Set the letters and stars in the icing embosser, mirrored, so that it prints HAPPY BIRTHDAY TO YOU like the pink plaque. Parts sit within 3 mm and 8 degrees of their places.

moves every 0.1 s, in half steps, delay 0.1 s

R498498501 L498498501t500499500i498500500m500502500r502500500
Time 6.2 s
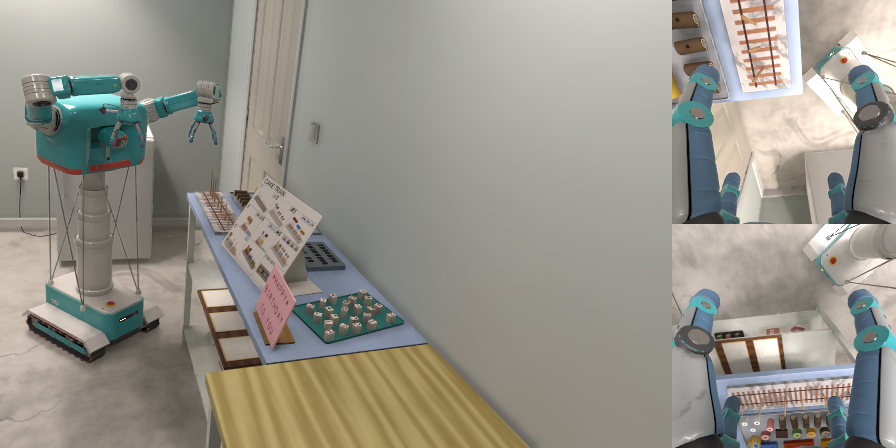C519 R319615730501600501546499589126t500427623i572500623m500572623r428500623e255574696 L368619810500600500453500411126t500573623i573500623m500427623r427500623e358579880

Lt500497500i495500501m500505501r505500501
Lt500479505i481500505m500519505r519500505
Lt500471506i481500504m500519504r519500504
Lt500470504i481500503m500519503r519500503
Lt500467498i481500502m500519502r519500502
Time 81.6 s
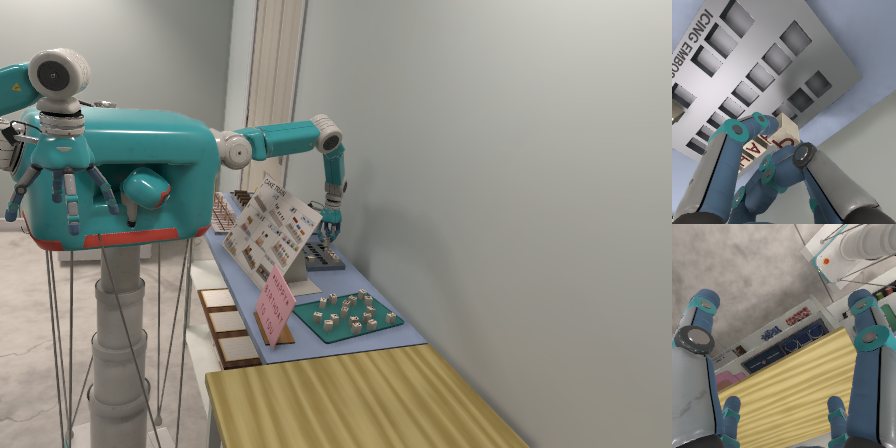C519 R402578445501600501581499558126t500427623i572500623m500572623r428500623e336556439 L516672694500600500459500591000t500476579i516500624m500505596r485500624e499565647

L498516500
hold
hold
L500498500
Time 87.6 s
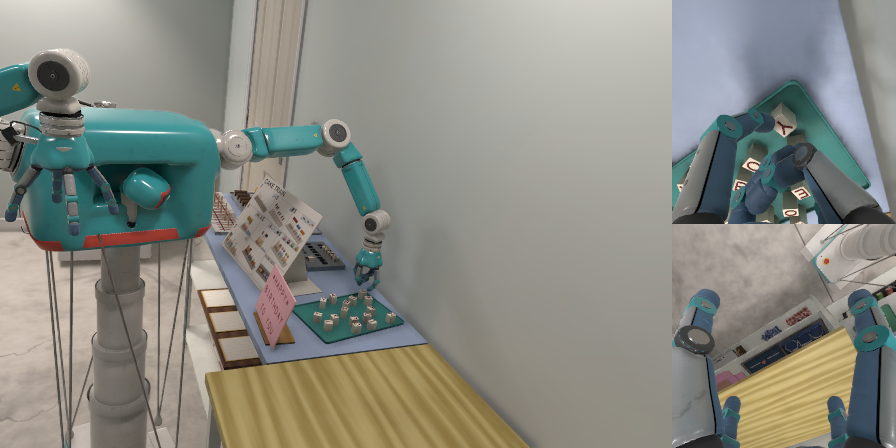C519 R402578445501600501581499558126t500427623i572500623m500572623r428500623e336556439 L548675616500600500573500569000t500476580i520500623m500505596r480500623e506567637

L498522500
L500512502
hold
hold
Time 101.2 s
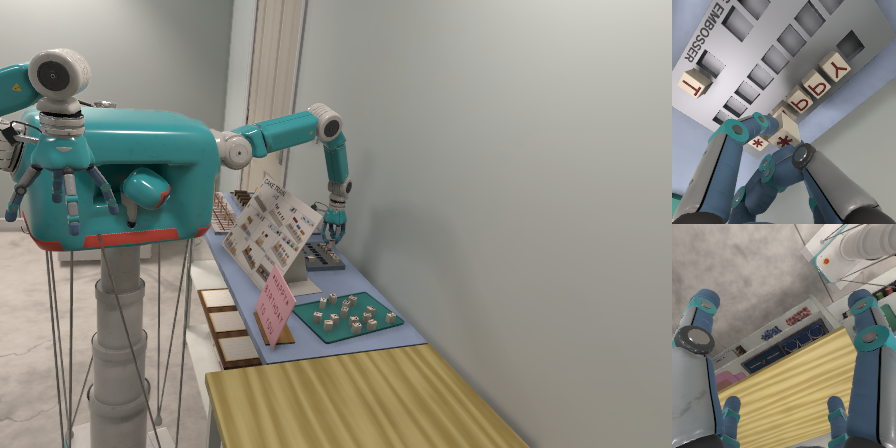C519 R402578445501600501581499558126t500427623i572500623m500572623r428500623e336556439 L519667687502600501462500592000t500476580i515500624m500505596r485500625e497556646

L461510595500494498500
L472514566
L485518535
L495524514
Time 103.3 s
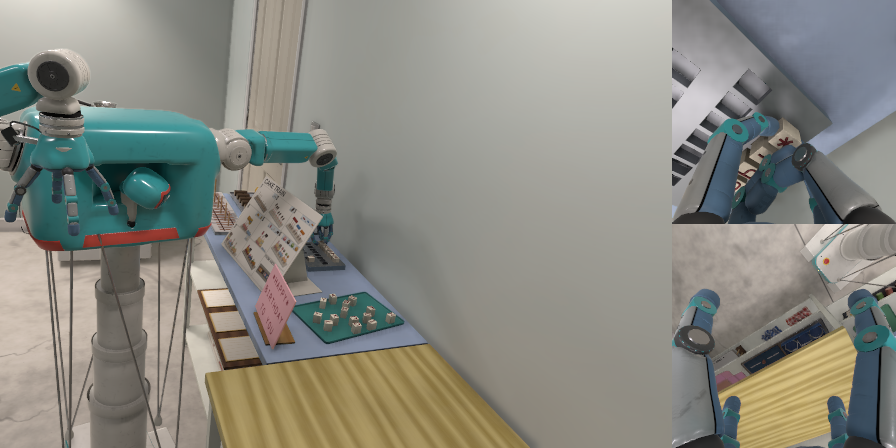C519 R402578445501600501581499558126t500427623i572500623m500572623r428500623e336556439 L512679705507600502458501591000t500476580i515500623m500505596r484500625e497578651

Li493500498r505500496
Li492500498r509500495
Li491500496r513500494
hold
Li508500500r497500500
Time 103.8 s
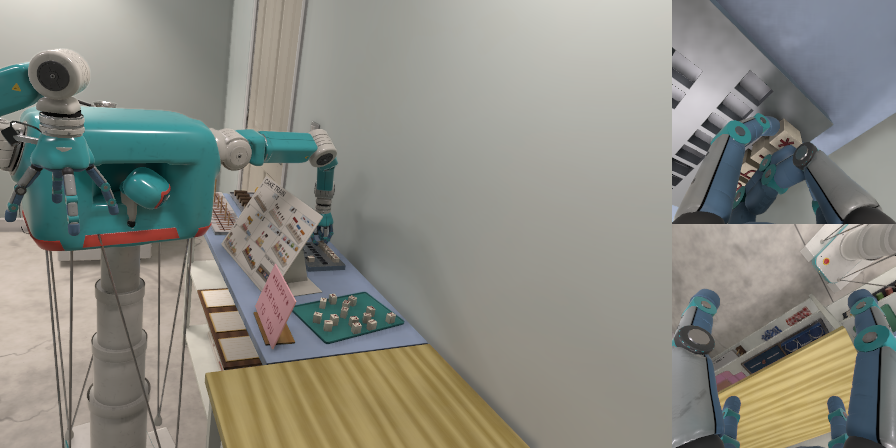C519 R402578445501600501581499558126t500427623i572500623m500572623r428500623e336556439 L511679705507600502458501591000t500476579i514500624m500505596r483500624e497578651

Li508500499r494500500
Li508500499r493500500
Li506500500r496500500
Li501500501r501500500
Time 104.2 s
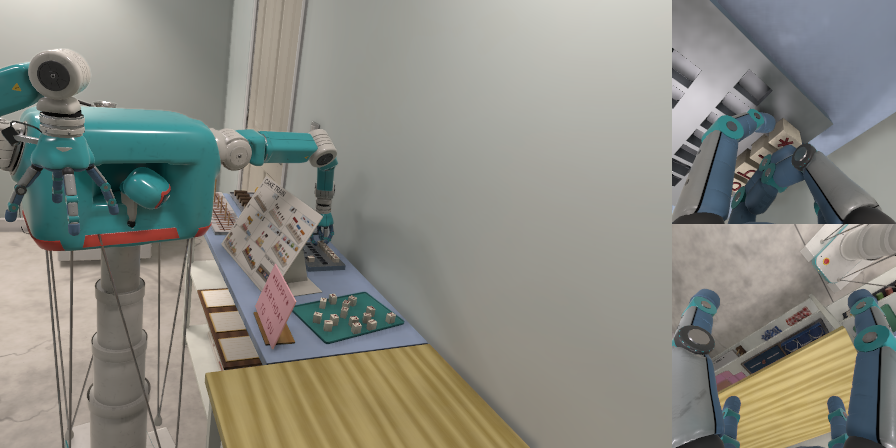C519 R402578445501600501581499558126t500427623i572500623m500572623r428500623e336556439 L512679705507600502458501591000t500476580i520500623m500505596r479500623e497578651

Li498500501
Li496500501
Li494500500r502500500
Li494500500
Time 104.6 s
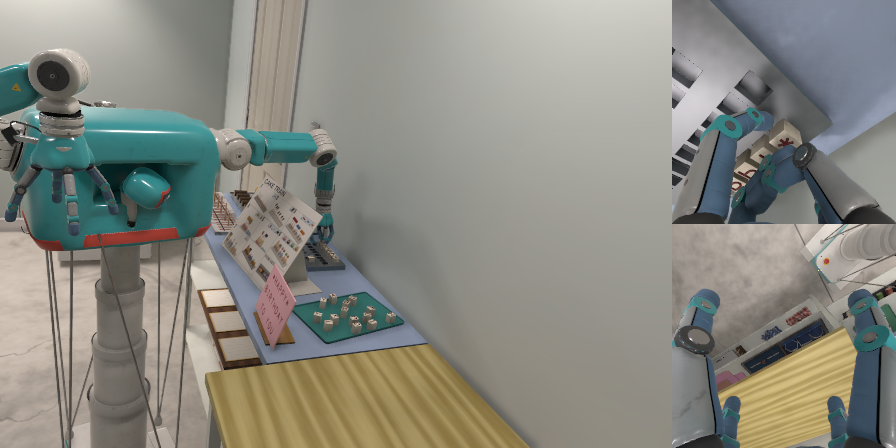C519 R402578445501600501581499558126t500427623i572500623m500572623r428500623e336556439 L512679705507600502458501591000t500476580i520500624m500505596r479500623e497578651

Li496500499
Li500500499
Li504500499
hold
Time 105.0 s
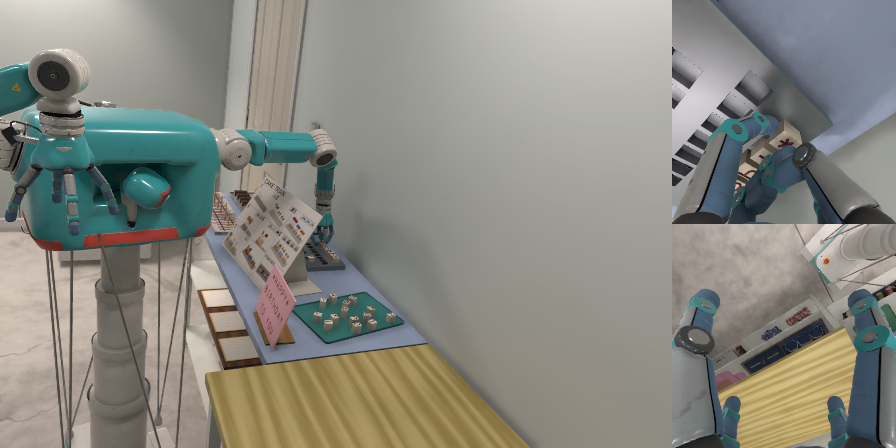C519 R402578445501600501581499558126t500427623i572500623m500572623r428500623e336556439 L512679705507600502458501591000t500476580i516500624m500505596r480500623e497578651

L500488500
L500470500
L505456492500504500500
L514452479500512500500
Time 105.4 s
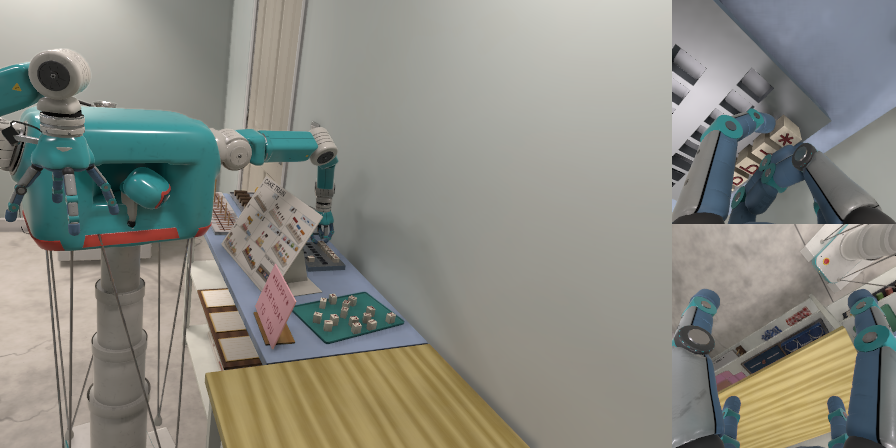C519 R402578445501600501581499558126t500427623i572500623m500572623r428500623e336556439 L512676705507600502458501591000t500476580i519500623m500505596r481500623e497575651

L530458453498526502500
L548470418496544502500
L558482395496556502500
L559492381496562504500
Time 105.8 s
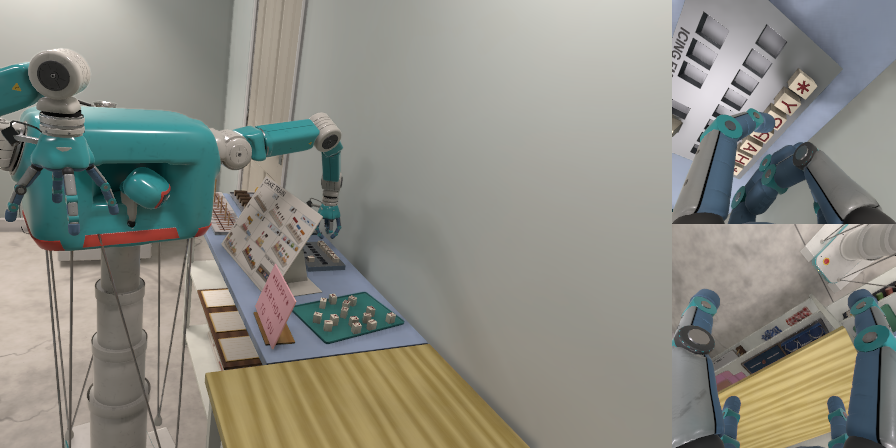C519 R402578445501600501581499558126t500427623i572500623m500572623r428500623e336556439 L518668694507600499477502597000t500476579i520500623m500505596r481500623e498563648

L556496375498562504500
L550498372498564504500
L540498371498564504500
L528498368498562504500
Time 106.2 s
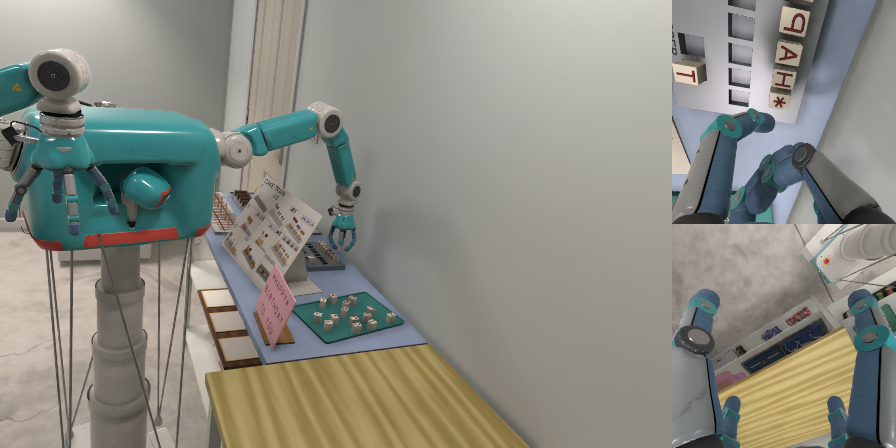C519 R402578445501600501581499558126t500427623i572500623m500572623r428500623e336556439 L530667667503600494524505597000t500476580i520500623m500505596r481500623e497554645

L512498365498562504500
L499498363498560504500
L484500366500556504500
L472502367500552504500
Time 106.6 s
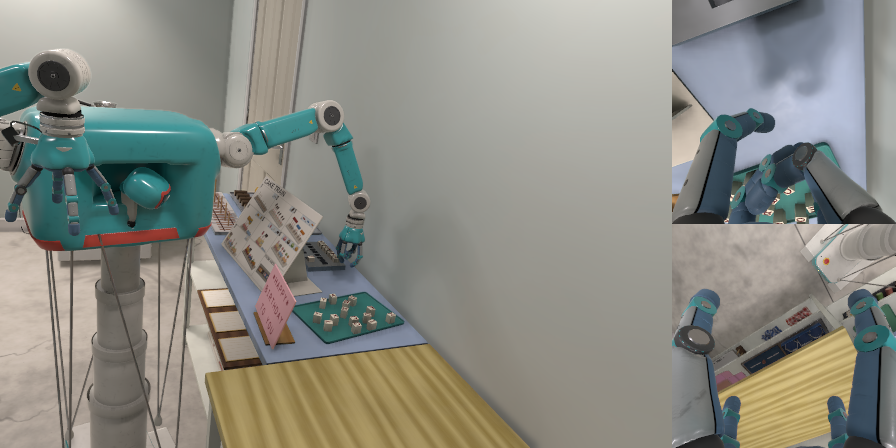C519 R402578445501600501581499558126t500427623i572500623m500572623r428500623e336556439 L533667637497600493565507575000t500476580i520500623m500505596r481500623e498552643

L465504374500548504500
L464506384500544502500
L472508411500534502500
L481512448500520502500
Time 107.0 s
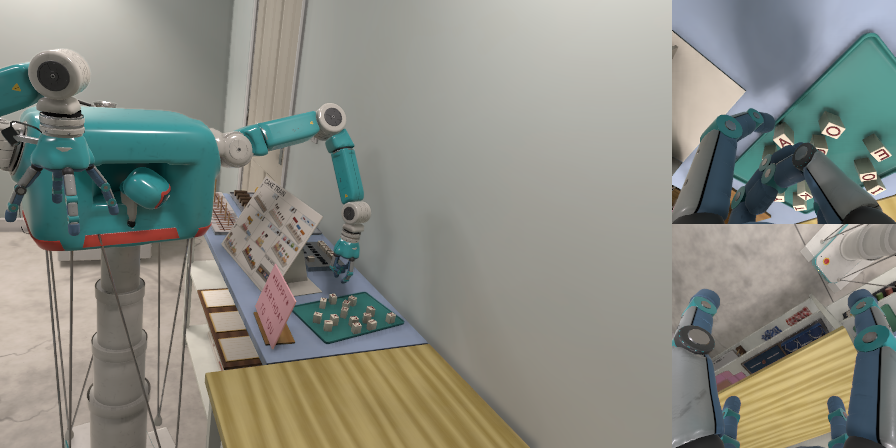C519 R402578445501600501581499558126t500427623i572500623m500572623r428500623e336556439 L527668609492600495588509547000t500476580i520500623m500505596r481500623e501556641

L490518479500510500500
L496522496
L498518502
L498508502
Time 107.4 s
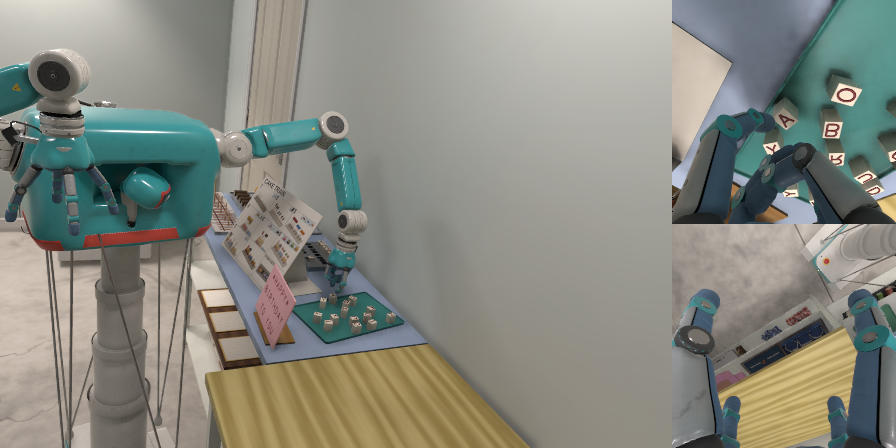C519 R402578445501600501581499558126t500427623i572500623m500572623r428500623e336556439 L524672601491600496592509537000t500476580i520500623m500505596r481500623e503562640

hold
L500498502
hold
L500506502
L498518500
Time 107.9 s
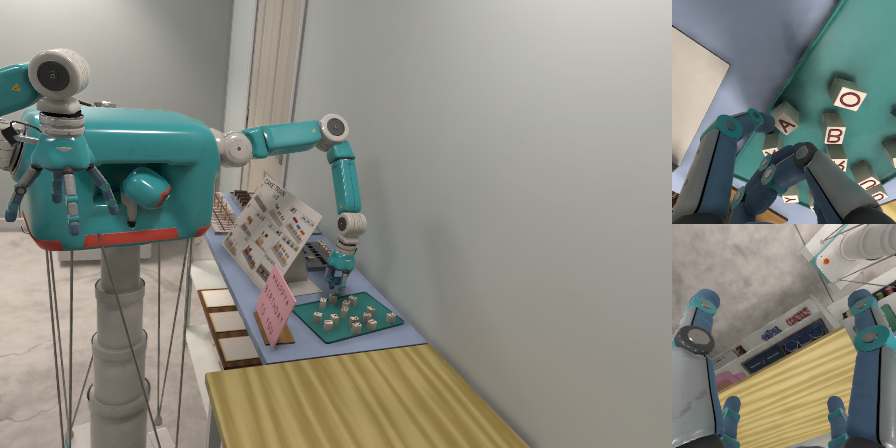C519 R402578445501600501581499558126t500427623i572500623m500572623r428500623e336556439 L524674601491600496592510538000t500476579i520500623m500505596r481500623e504563639

L498524500
L498524502
L498518502
hold
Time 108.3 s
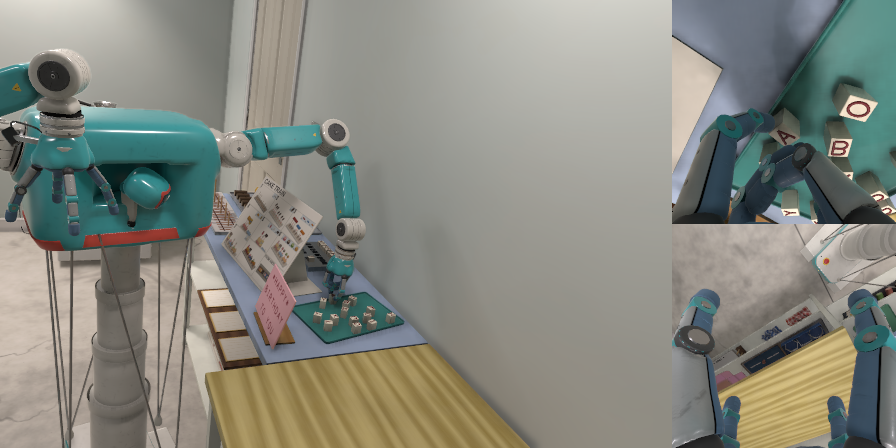C519 R402578445501600501581499558126t500427623i572500623m500572623r428500623e336556439 L524679601491600496592510537000t500476580i520500623m500505596r481500623e505567639

hold
hold
Li494500501r506500500
Li494500501
Li494500500
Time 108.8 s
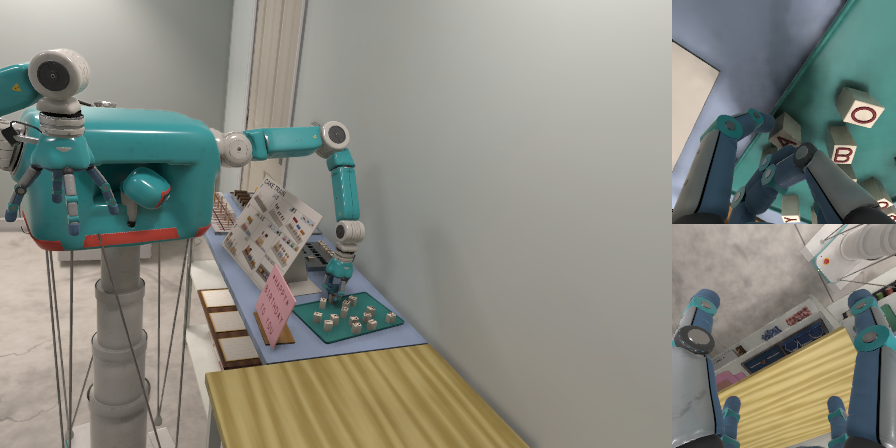C519 R402578445501600501581499558126t500427623i572500623m500572623r428500623e336556439 L524680601491600496592510538000t500476579i519500623m500505596r481500624e505568639

Li495500499r505500499
Li492500497r507500498
Li490500496r510500497
Li488500494r512500495
Li487500493r513500493
Li486500492
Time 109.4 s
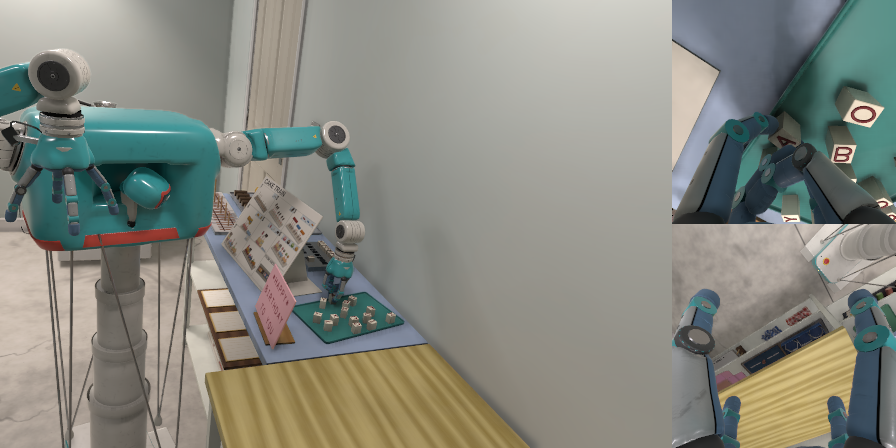C519 R402578445501600501581499558126t500427623i572500623m500572623r428500623e336556439 L524680601491600496592510538000t500476580i516500624m500505596r485500625e505568639

hold
hold
L500478500
L500458500
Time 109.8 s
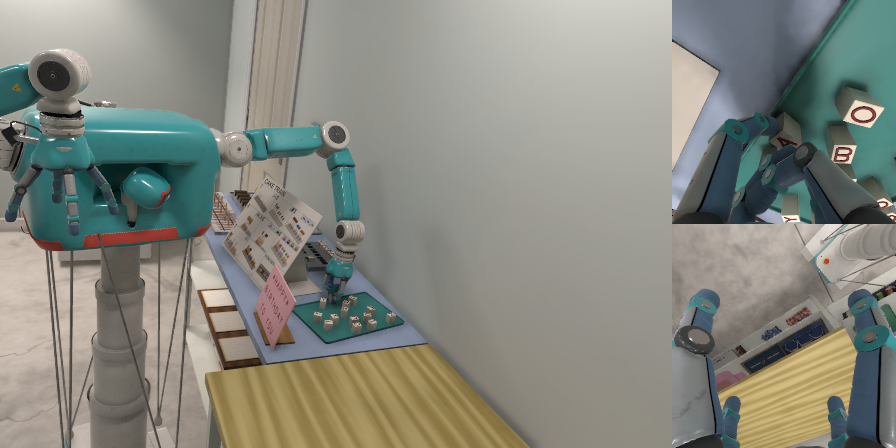C519 R402578445501600501581499558126t500427623i572500623m500572623r428500623e336556439 L524680601491600496592509538000t500476579i515500623m500505596r484500624e505568639

L502450502
L499452508500502502500
L501462534500514502500
L502474564500526500500
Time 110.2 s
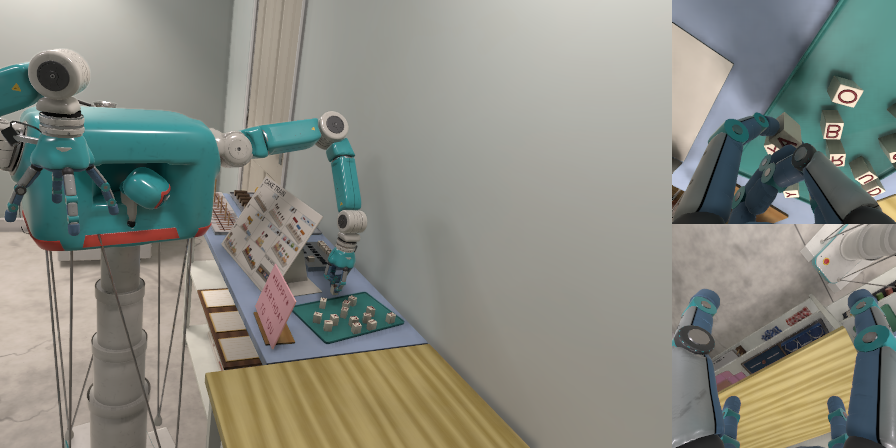C519 R402578445501600501581499558126t500427623i572500623m500572623r428500623e336556439 L524670602491600496592510537000t500476580i515500623m500505596r484500624e503560640

L503486599500540500500
L501494625500550500500
L496498632498556498500
L490498632498558498500
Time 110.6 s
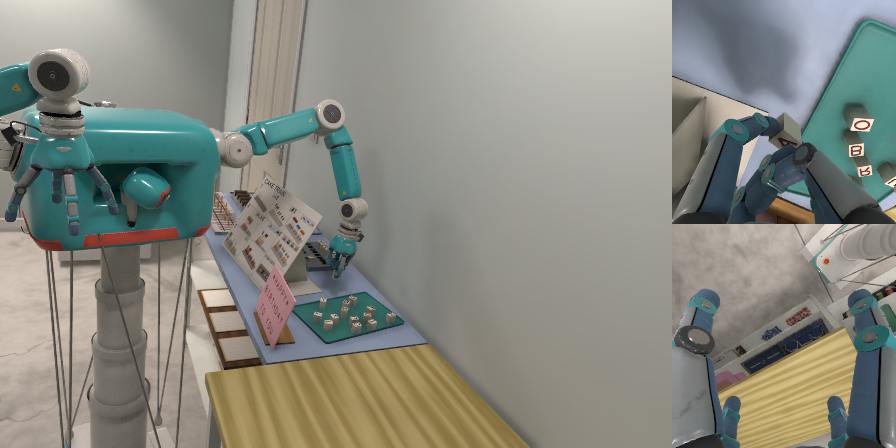C519 R402578445501600501581499558126t500427623i572500623m500572623r428500623e336556439 L524667622490599499599510510000t500476580i515500623m500505596r484500624e499552642

L482498625500556500500
L475498618502554500500e487496515
L470498612500554500500
L466498605500552500500
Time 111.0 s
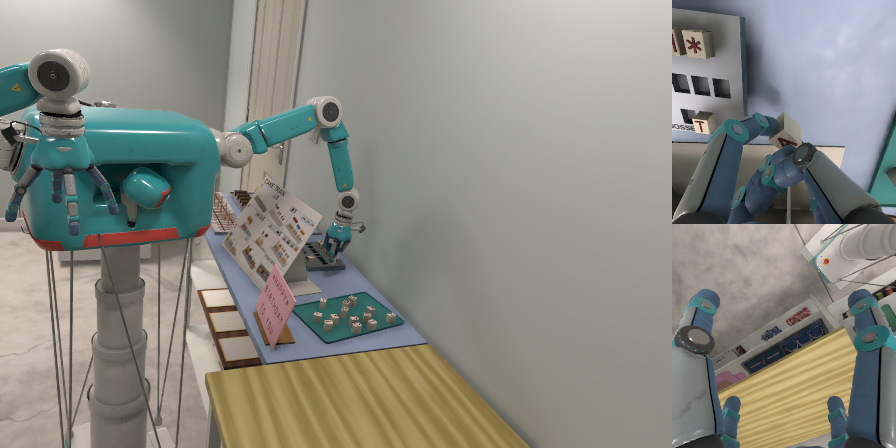C519 R402578445501600501581499558126t500427623i572500623m500572623r428500623e336556439 L521667650491600503595509470000t500476580i515500623m500505596r484500624e496549644

L464496605500550500500
L465498597500548502500
L463500591500546502500
L462502587500546502500
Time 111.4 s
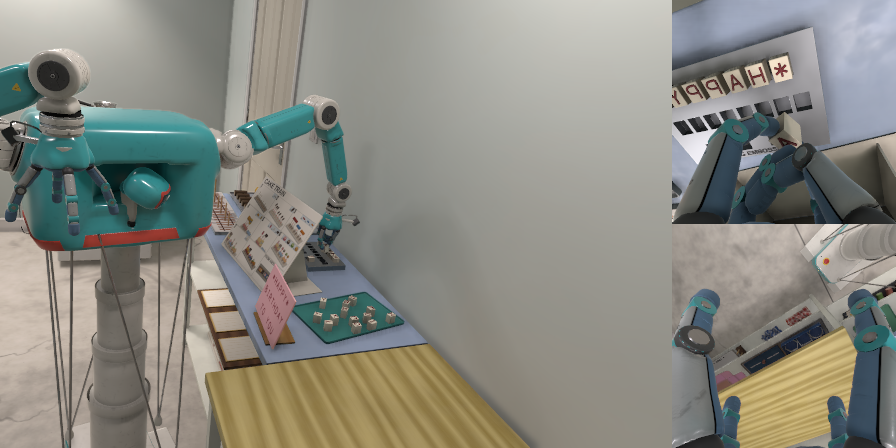C519 R402578445501600501581499558126t500427623i572500623m500572623r428500623e336556439 L514667672492600505578509438000t500476580i515500623m500505596r484500624e494550646

L462504583500542502500
L463506577500540500500
L465508571500538500500
L475512554500528500500e518550498
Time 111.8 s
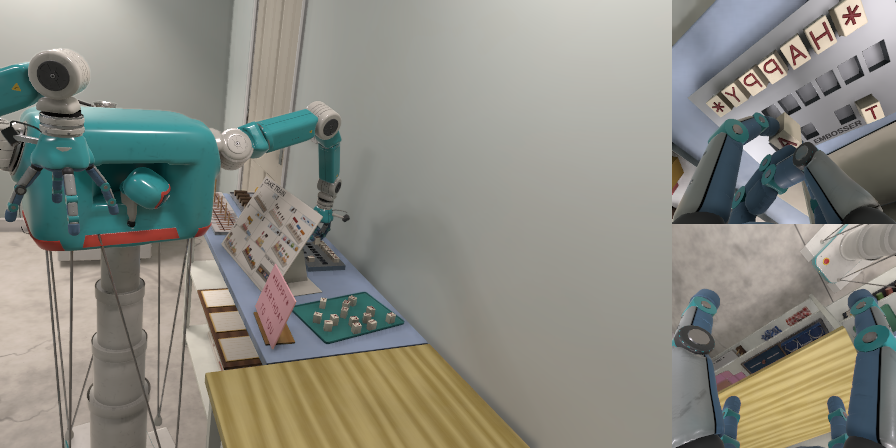C519 R402578445501600501581499558126t500427623i572500623m500572623r428500623e336556439 L506669690493600506554509417000t500476579i515500623m500505596r484500624e497557646

L485520533500516500500e510544503
L491526515e506536503
L498526504500502500500e502526504
L500514500
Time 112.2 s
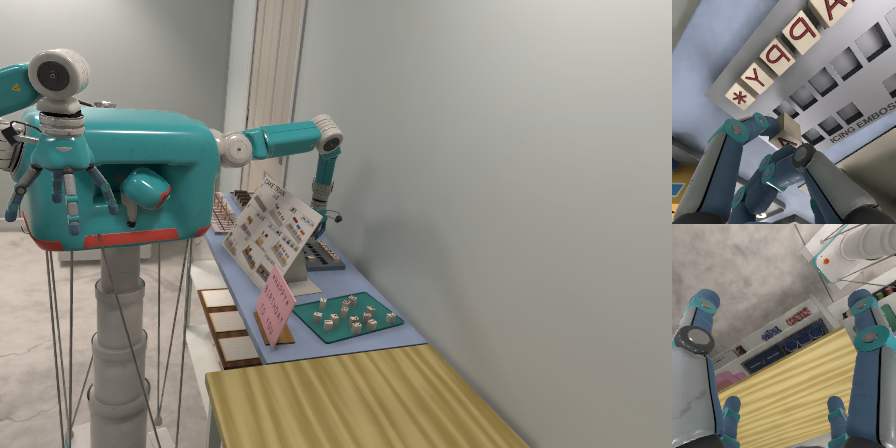C519 R402578445501600501581499558126t500427623i572500623m500572623r428500623e336556439 L502673698494600508542509410000t500476580i515500623m500505596r484500624e500566646

L498504500
hold
hold
L504498502498500502500
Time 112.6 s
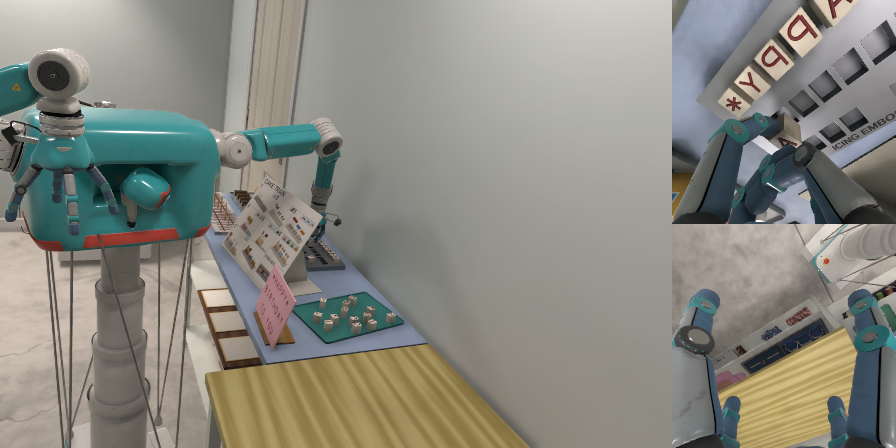C519 R402578445501600501581499558126t500427623i572500623m500572623r428500623e336556439 L502675698494600508542509410000t500476580i515500623m500505596r484500624e500568647

L508498503496500504500
L504498502498500504500
hold
hold
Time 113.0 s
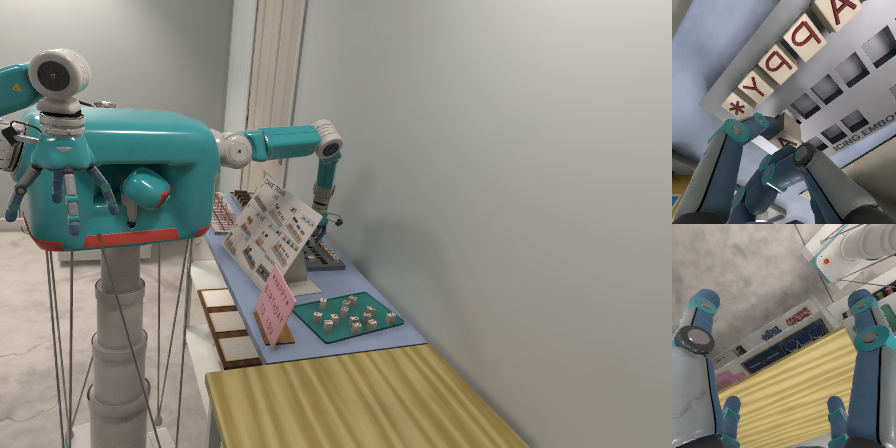C519 R402578445501600501581499558126t500427623i572500623m500572623r428500623e336556439 L503675699492600506541509409000t500476580i515500623m500505596r484500624e500569647

hold
hold
hold
L500498498
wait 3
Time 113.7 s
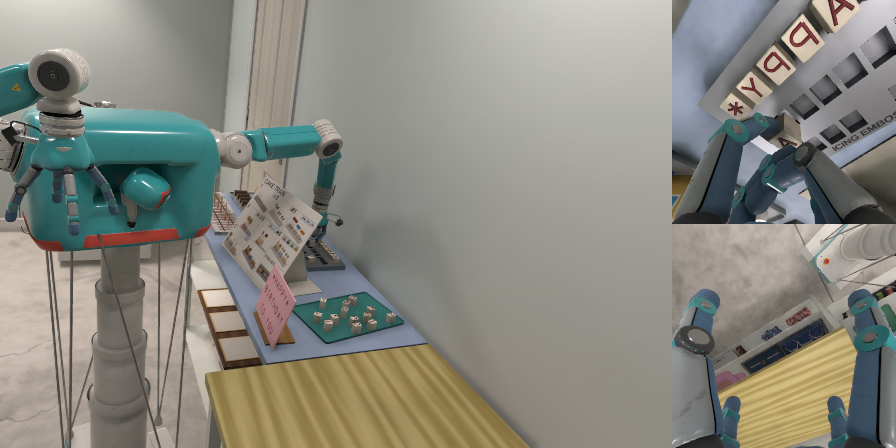C519 R402578445501600501581499558126t500427623i572500623m500572623r428500623e336556439 L503675698492600506541509409000t500476579i515500623m500505596r484500624e500569646

L498502502500500502500
L498504502
L498508502e497508506
L500510502e495508510
L498514502
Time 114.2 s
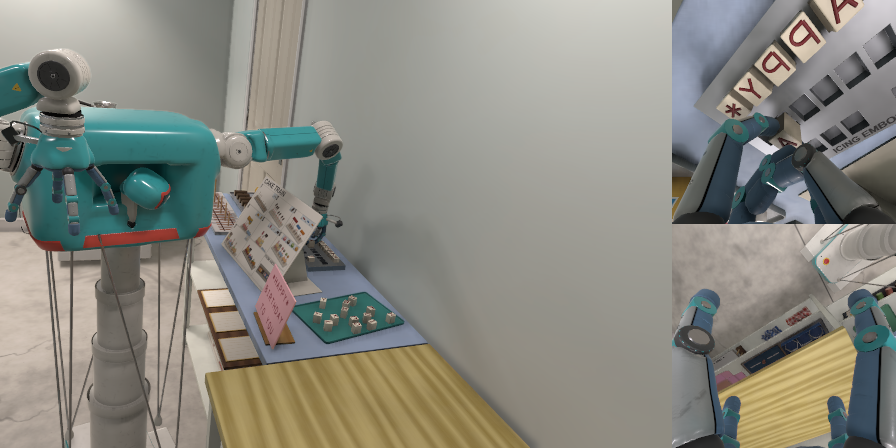C519 R402578445501600501581499558126t500427623i572500623m500572623r428500623e336556439 L503677698491599506541509409000t500476580i515500623m500505596r484500624e500570647

L498516500
L500516498
L500514498
L498506500i499500501r503500499
